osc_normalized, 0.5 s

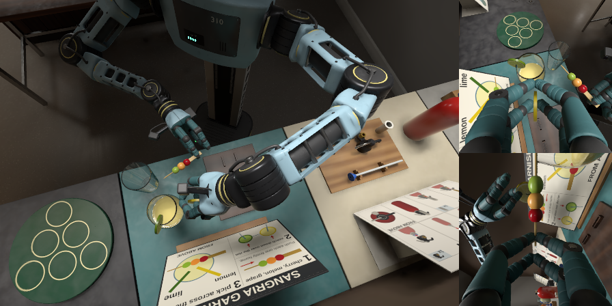R 449 113 231, 51 86 -1, 0 0 -100, 0, tips 18 -6 130, 19 6 130, -19 2 128, -19 -8 129. L 586 149 285, 23 -55 -81, -93 -37 -1, 0, tips 19 5 131, 19 -7 131, -19 -9 131, -19 9 131. Camera 620 229 795, -32 -7 -95, -34 94 5

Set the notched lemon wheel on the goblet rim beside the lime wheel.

[0.000, -0.009, 0.001, 0.000, 0.000, 0.000, 1.00, 0.000, 0.000, 0.000, 0.000, 0.000, 0.000, 0.000, 0.000, 0.000, 0.000, 0.000, 0.000, 0.166, -0.230, 0.029, 0.018, 0.025, -0.170, 1.00, 0.000, -0.001, -0.006, 0.000, 0.000, 0.000, 0.000, 0.000, 0.000, 0.000, 0.000, 0.000]
